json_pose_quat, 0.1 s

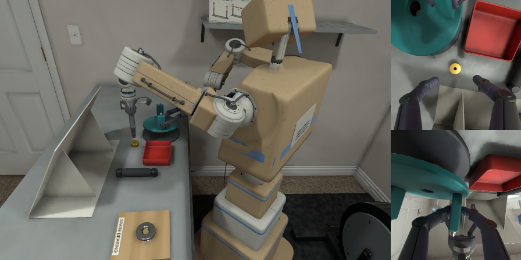R 414 166 105, 56 66 -50, -76 65 1, 11, tips 0 -14 146, 0 13 145. L 477 277 90, 0 0 -100, -84 54 0, 67, tips 0 42 146, 0 -41 146. Base. Camera -271 779 653, 53 -66 -54, -76 -65 4
{"right": {"position": [0.414, 0.166, 0.105], "rotation": [0.452, -0.361, 0.789, 0.210], "gripper": 0.011, "thumb": [0.000, -0.014, 0.146], "index": [0.000, 0.013, 0.145]}, "left": {"position": [0.477, 0.277, 0.090], "rotation": [0.001, 0.479, -0.878, 0.002], "gripper": 0.067, "thumb": [0.000, 0.042, 0.146], "index": [0.000, -0.041, 0.146]}, "base": [0.000, 0.000, 0.000]}

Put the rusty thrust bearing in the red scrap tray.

{"right": {"position": [0.423, 0.149, 0.125], "rotation": [0.454, -0.350, 0.794, 0.204], "gripper": 0.000, "thumb": [0.000, 0.019, 0.125], "index": [0.000, -0.030, 0.114]}, "left": {"position": [0.477, 0.275, 0.090], "rotation": [0.001, 0.479, -0.878, 0.001], "index": [0.000, -0.042, 0.146]}}
